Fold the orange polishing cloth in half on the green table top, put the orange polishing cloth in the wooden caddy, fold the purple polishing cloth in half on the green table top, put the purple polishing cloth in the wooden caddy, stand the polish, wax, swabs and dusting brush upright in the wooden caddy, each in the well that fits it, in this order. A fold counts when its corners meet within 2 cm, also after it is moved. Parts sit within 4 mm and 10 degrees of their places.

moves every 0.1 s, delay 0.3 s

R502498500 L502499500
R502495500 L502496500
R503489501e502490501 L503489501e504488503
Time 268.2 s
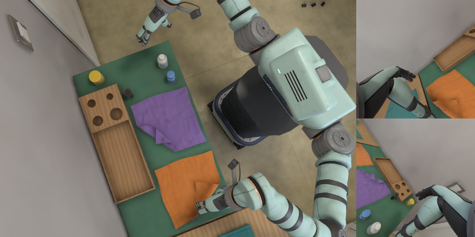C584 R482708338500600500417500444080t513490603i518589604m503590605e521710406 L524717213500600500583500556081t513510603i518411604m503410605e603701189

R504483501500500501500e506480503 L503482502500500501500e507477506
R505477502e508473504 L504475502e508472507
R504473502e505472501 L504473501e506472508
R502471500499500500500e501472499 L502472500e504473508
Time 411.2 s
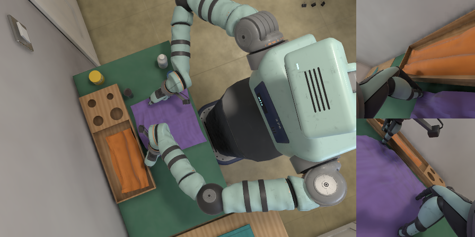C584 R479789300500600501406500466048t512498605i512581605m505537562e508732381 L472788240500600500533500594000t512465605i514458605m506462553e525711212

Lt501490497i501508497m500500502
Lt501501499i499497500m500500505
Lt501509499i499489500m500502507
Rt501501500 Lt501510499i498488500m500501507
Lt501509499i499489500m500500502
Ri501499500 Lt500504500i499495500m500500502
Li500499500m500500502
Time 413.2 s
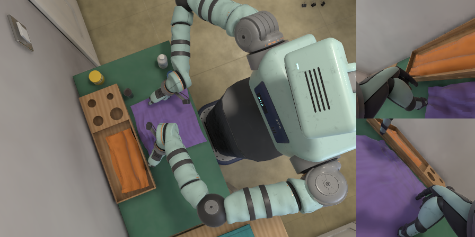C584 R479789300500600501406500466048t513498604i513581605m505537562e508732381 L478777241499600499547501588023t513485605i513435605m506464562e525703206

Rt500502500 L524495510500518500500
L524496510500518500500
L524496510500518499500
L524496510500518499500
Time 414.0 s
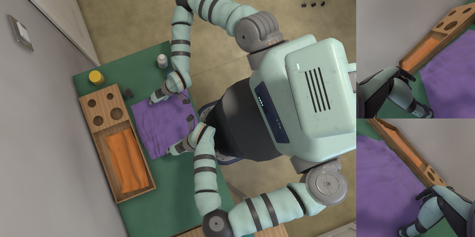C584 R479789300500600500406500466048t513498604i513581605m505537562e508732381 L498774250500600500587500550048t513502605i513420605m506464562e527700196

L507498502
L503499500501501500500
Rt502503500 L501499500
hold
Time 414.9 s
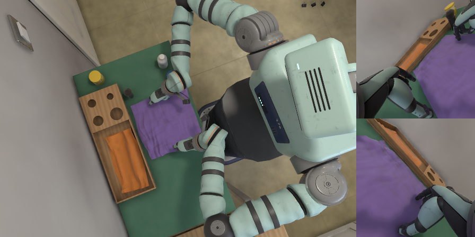C584 R479789300500600500406500466046t514500604i513580606m505537562e508732381 L505774253500600500594500534048t513502605i513420605m506464562e528700193

L483520494
Ri499500500 L485521494
L491518496
Rt502501500 L496515498
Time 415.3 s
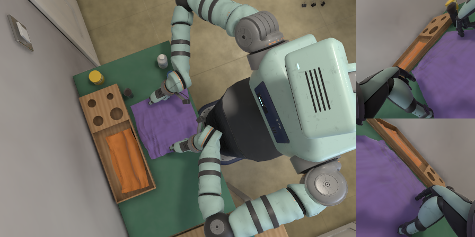C584 R479789300500600501406500466046t514500605i513580606m505537562e508732381 L500779252500600499594500534048t513502605i513420605m506464562e529703193

R501501500i500500499 L499514499
Rt502500500 L501510499
hold
hold
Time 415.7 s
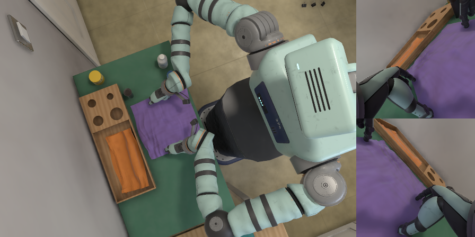C584 R479789300500600501406500466046t514500604i512580606m505537562e508732381 L496788250500600499594500534048t513502605i513420605m506464562e530709193

L501502499
hold
Ri500500501
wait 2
R501501499i500501500
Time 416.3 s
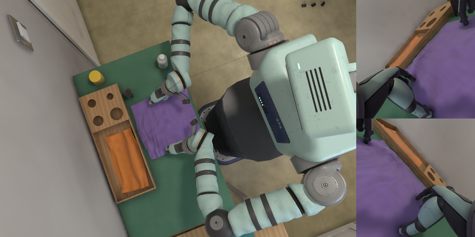C584 R479789300500600501406501466046t514500604i513580605m505537562e508732381 L496789251500600500594500534048t513502605i513419605m506464562e530711193

Rt502499500
Rt500506500i500496500 Lt500496500i500505500
Rt499505500
Rt499506500 Lt500495500i500506500
Ri500495500 Lt500494500i500507500
Rt500502500i501494500 Li500503501
R500501500 Lt500493501
Ri501493501 Lt501490501i501511501m500500499
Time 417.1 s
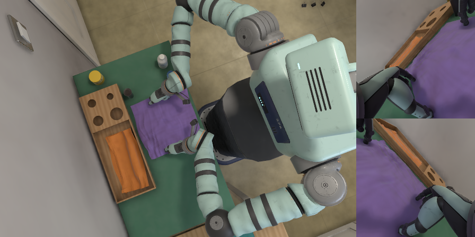C584 R479789300500600501406500466045t513500604i512579605m505537562e508732381 L496789250500600500594500534048t512503604i512420604m506464562e530711193

Ri500493501 Lt501483501i501519500m500500497
Rt499502501 Lt501476500i502525499
Li502523499m500500497
Lt501479498i501519498m500500497
Rt500508501i501493501 Lt501478497i501515497
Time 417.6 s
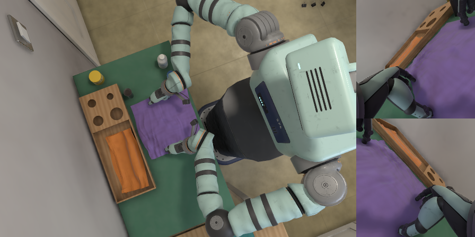C584 R479789300500600500406500466045t513500604i512577605m505537562e508732381 L496789250500600500594500534044t512500604i512423605m506463561e530711193

R501502500t500516500i501486500m500500497 Lt502478496i501512497m500500497
Rt501522499i502480499 Lt502477496i501509498
Lt502479496i501508498m500500497
Rt501520498i502482497m500500497 Lt502481496i501506498
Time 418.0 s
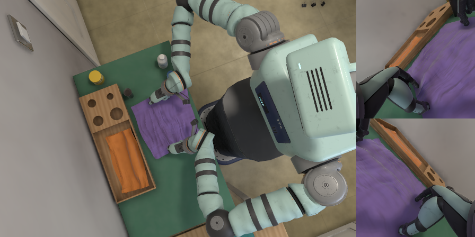C584 R479789300500600500406500466043t513501605i512575605m505537562e508732381 L497789251501600500594499534022t512489605i514446604m506463557e530711193

Rt501521496i502483496 Lt502484496i501506498
Rt501522496i501486496m500500497 Lt501487497i500506499m500499499
Rt502521495i501491497m500500497 Li500506498m500499499
Rt501518496i500493499 Lt501487496i501507497
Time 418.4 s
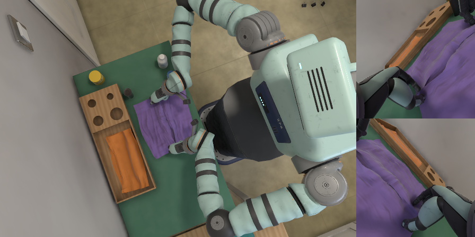C584 R479789300500600501406500466024t513511605i514559605m505537559e508732381 L497789251501600500594499534001t513473602i515456601m506463554e530711193

Rt501514496i500495499m500500498 Lt502486495i502508497
Rt501509498i501495499m500501498
Rt501508498i501494498 Lt502486496i501507498
R500498500t501507499i501495499 L499499499t501487496
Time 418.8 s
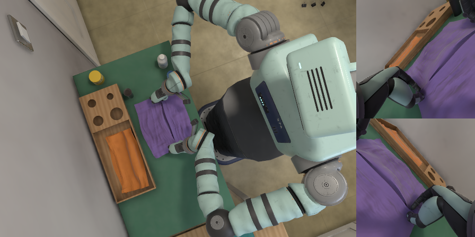C584 R479789300500600501406500466000t514530601i515545601m505537555e508732381 L497789251500600500594500534000t513472603i515457602m506463553e530711193

R500496500 L499497499i500506498
L500497499t501488497
R501497499i500494498 Lt501489497i500506498
hold
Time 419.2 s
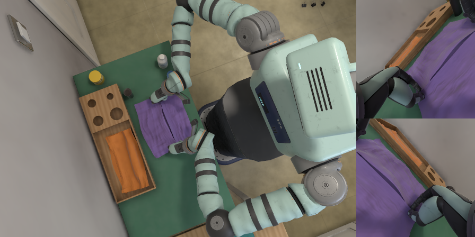C584 R479789300500600501406500466000t514532602i515545602m505538553e508732381 L496789251500600500594500534000t513471603i516458603m506462553e530711193

hold
Ri501494498 Li501507498
hold
R501497500 L501498499
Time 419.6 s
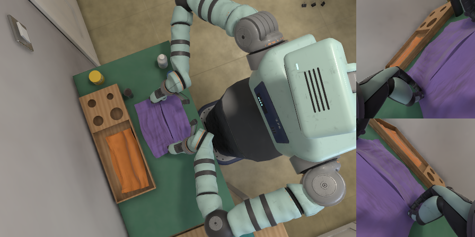C584 R478789300500600501406500466000t513532602i514545603m505538553e508732381 L496788250500600500594500534000t513469603i514457603m506462553e530711193

R499489499 L499490499t501489497
R497480498e492488500 L497480498
R494473497e489483499 L494473497i501507497
R492469496499500500500 L492470496501500500500t501489496
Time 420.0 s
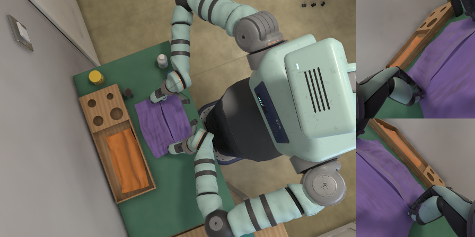C584 R478788300500600501406500466000t513532603i514544603m505538553e508732381 L496788250500600500594500534000t513470604i514458604m506462553e530710193

R487469495 L488469494
R483470493 L483470492
R478471491 L478472491e500479496
R475474490 L474475490
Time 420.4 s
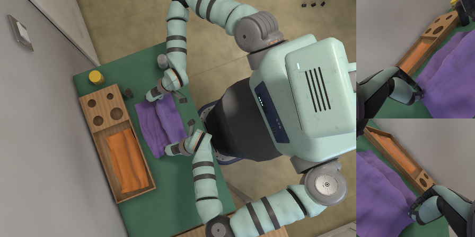C584 R475776299500600500406500466000t513532603i514544603m505538553e504725381 L493776249500600500594500534000t513469604i514458604m506462553e530703191

R474481490 L473481490
R474487490 L474487489
R479492491 L479493491
R485496493 L485497493
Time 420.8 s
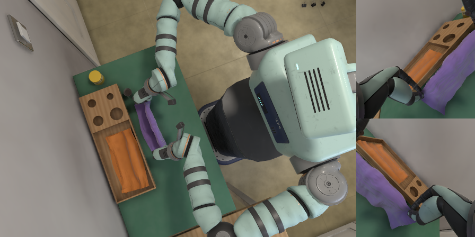C584 R464765295500600500406500466000t513532603i514544603m505538553e499719378 L482765245500600500594499534000t513469604i514458604m506462553e530694189

R492498497 L493498496
R500500499500500501500 L500499499
R510505503499500504500 L510505503498500504500
R519511506497500508500 L520512506497500508500
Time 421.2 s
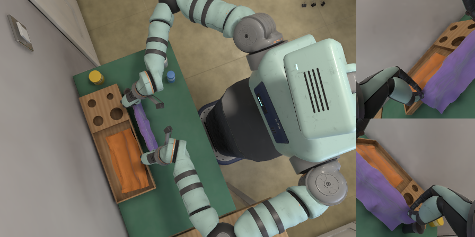C584 R455763292500600500406500466000t513532603i514544603m505538553e495718373 L473763242501600500594499534000t513469604i514458604m506462553e530693188

R527517509496500511500 L527517509496500511500
R531521511496500513500 L531521511495500512500
R531524511495500513500 L531524511495500513500
R530526510495500513500e528523514 L530525510496500514500e502539510
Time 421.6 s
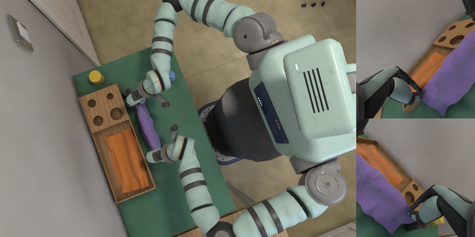C584 R460767293492600497406491466000t513532603i514544603m505538553e498721376 L478767244492600497594508534000t513469604i514458604m506462553e530695189

R527525509496500514500 L528525509496500514500e510552507
R525523507496500513500 L525524508496500513500e517559505
R523521506496500512500 L523521507496500511500e521555505
R520518507496500510500 L520518507496500510500e522547506
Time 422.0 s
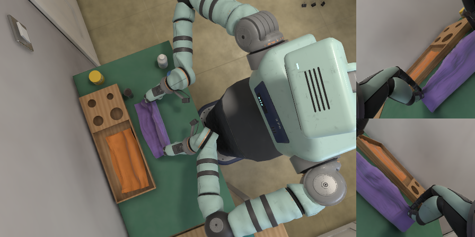C584 R473778298472596490410471468000t513532603i514545603m505538553e510731383 L490778248472596490590529532000t513469604i514458604m506462553e530708192

R517512506497500507500 L518512506497500507500e520537504
R515506505499500504500 L515507505499500503500e517527501
R509502502 L509502502
hold
